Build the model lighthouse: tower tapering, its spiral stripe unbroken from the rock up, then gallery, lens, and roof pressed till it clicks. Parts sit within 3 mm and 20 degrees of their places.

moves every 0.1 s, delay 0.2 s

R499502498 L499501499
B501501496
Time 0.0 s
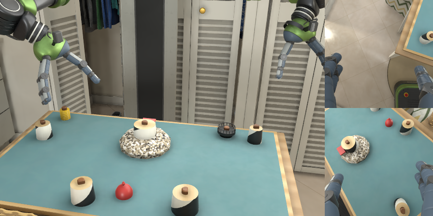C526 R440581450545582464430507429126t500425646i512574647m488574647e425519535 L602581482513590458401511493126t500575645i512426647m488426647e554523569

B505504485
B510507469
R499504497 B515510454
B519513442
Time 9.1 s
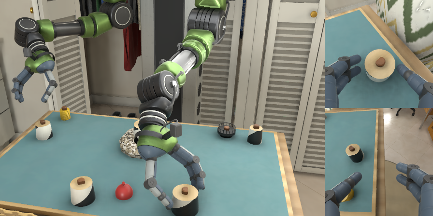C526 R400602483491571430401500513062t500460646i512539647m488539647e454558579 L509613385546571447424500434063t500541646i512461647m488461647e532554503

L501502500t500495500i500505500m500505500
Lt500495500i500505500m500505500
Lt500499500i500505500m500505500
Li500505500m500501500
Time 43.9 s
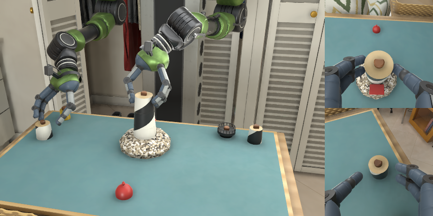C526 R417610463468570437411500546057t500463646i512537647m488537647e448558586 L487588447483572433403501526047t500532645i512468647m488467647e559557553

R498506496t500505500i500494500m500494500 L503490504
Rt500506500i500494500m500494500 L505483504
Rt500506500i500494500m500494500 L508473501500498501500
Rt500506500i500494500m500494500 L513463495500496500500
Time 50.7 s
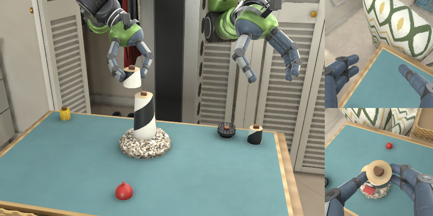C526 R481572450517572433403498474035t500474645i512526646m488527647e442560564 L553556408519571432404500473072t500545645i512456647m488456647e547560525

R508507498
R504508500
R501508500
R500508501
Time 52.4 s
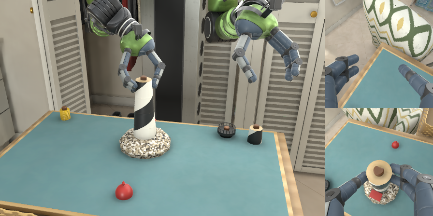C526 R487578447517572433404498474036t500473645i512526646m488527647e443560562 L553556408519571432404500473072t500545645i512456647m488456647e547560525

Rt500498500i500502500m500502500
Rt500497500i500503500m500503500
Rt500496500i500504500m500504500
Rt500489500i500510500m500510500
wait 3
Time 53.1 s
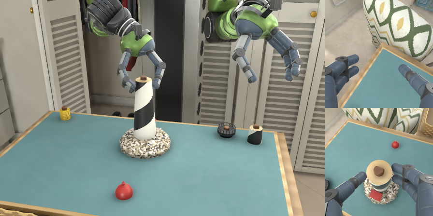C526 R487578447517573433404498474048t500467645i512532647m488533647e443560562 L553556408519571432404500473072t500545645i512456647m488456647e547560525

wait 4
R499500502
R499498503
R499495504
R500490506
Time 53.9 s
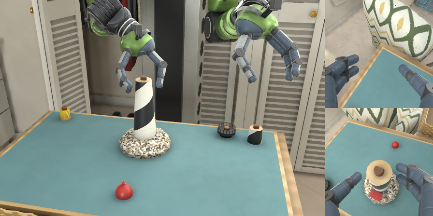C526 R487578447517572433404498474061t500460645i512538647m488539647e443560562 L553556408519571432404500473072t500545645i512456647m488456647e547560525

R502483507499499500500
R508472507499497500500
R514462506500495500500
R525453503500492499500
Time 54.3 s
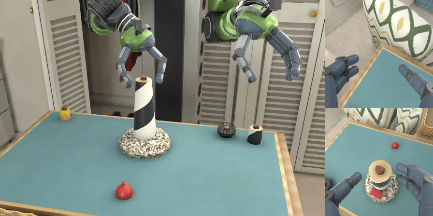C526 R487574449517572433404498473061t500460645i512538647m488539647e443560563 L553556408519571432404500473072t500545645i512456647m488456647e547560525

R535451501500489499500t500503500i500498500m500497500
R547455499499487499500t500506500i500496500m500496500
R556464498499486499500t500502500i500498500m500497500
R563479500499485499500t500508499i500493499m500494499
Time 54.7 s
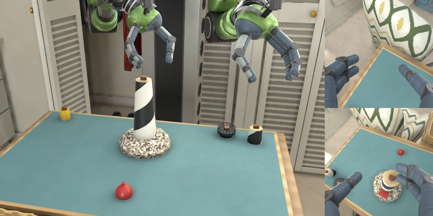C526 R495560450523572434406499465059t500462645i512538647m488538647e445559557 L553556408519571432404500473072t500545645i512456647m488456647e547560525

R566495503500485499500t500499500i500499500m500500499
R565512506500485499500i500501500m500501500
R562526509500485498500
R557537511499485498500
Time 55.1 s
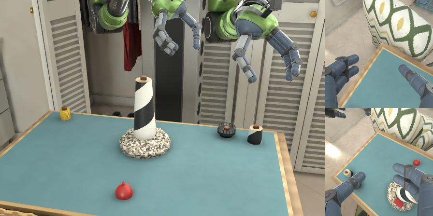C526 R514554449533571439413499451051t500466645i512534646m488534646e450557546 L553556408519571432404500473072t500545645i512456647m488456647e547560525

R552546513500486498500
R547551514500489499500
R543555515
R540558516
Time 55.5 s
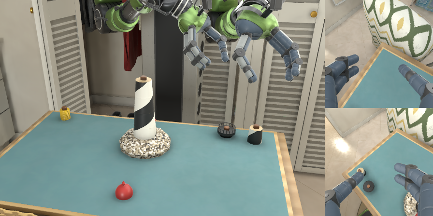C526 R533565452543571444421500438055t500464645i512536646m488536646e455556544 L553556408519571432404500473072t500545645i512456647m488456647e547560525

R537560516
R533561515
R530561514
R525555511
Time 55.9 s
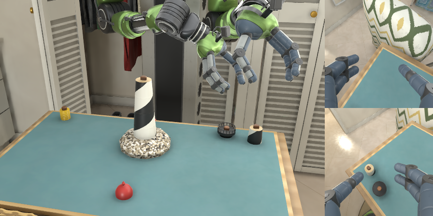C526 R546583457546571446424500435055t500463645i512536646m488536646e457556545 L553556408519571432404500473072t500545645i512456647m488456647e547560525

R520548508
R514536504
R509526501
R505516500
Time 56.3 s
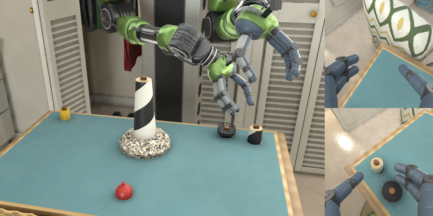C526 R554599460546571446424500435055t500463645i512536646m488536646e460555545 L553556408519571432404500473072t500545645i512456647m488456647e547560525

hold
hold
hold
hold
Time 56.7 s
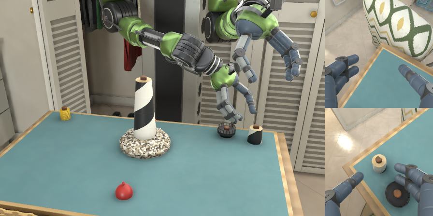C526 R555604460546571446424500435055t500463645i512536646m488536646e462555544 L553556408519571432404500473072t500545645i512456647m488456647e547560525

R502504498
R505509494
R510517488
R513523484499500500500t500504500i500496500m500496500
R514523483t500505500i500495500m500495500
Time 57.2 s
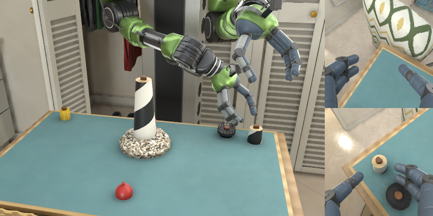C526 R556606459546571446424500435055t500463645i512536646m488536646e462554543 L553556408519571432404500473072t500545645i512456647m488456647e547560525

R513521485m500495500
R509516489t500505500i500495500m500495500
R506511493t500504500i500495500m500495500
Rt500504500i500495500m500495500
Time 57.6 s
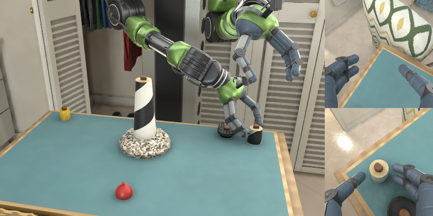C526 R561613453546571446424500435046t500468645i512531646m488531647e468550537 L553556408519571432404500473072t500545645i512456647m488456647e547560525

R501503499t500504500i500495500m500495500
Rt500504500i500495500m500495500
Rt500504500i500495500m500495500
Rt500501500i500495500m500499500
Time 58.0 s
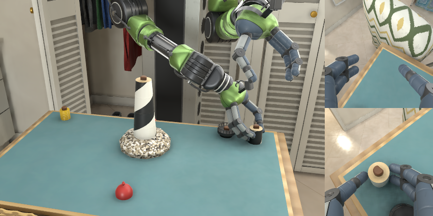C526 R562615452546571446424500435036t500473645i512526646m488526647e471548534 L553556408519571432404500473072t500545645i512456647m488456647e547560525

Rt500499500i500499500m500501500
Rt500508498i500495498m500494498
Rt500517494i500489496m500487496
R500500501t500522492i500484495m500483495
R499496501m500483495
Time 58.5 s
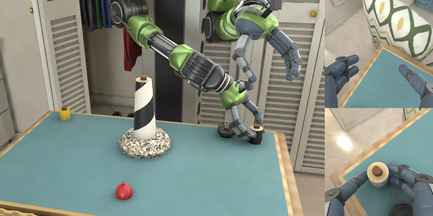C526 R562615452546571446424500435031t500475645i512522646m488524646e471548533 L553556408519571432404500473072t500545645i512456647m488456647e547560525

R497490500i500484495
R490478499
R482466497500501500500
R470456495
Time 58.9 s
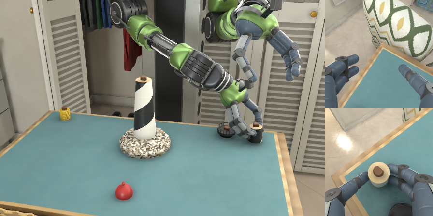C526 R562613452546571446424500435029t500476644i512522646m488523646e470549534 L553556408519571432404500473072t500545645i512456647m488456647e547560525

R459451493500502500500
R451450491
R446450490500502501500
R443453490
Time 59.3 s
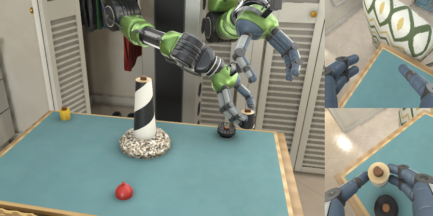C526 R553600450545571446423500436029t500476644i512522646m488523646e464552538 L553556408519571432404500473072t500545645i512456647m488456647e547560525

R442455490500502501500
R441457490500502501500
R440457489
R439459490500502501500
